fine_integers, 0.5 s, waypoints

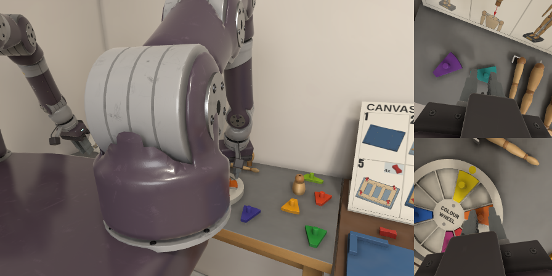R 546 -114 51, 33 21 -92, 52 -85 0, 23. L 546 469 65, 45 1 -89, 2 -100 0, 22. Base. Camera -139 -314 383, 89 36 -29, 37 -93 -2
54637,-11407,5092,-28632,-8111,-5857,2270,54622,46896,6529,-30494,-367,-7338,2240,0,0,0

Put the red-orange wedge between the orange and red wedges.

55511,-22740,10391,-29353,-6016,-6447,2270,54593,46874,6559,-30486,-364,-7340,2240,-2,2,3
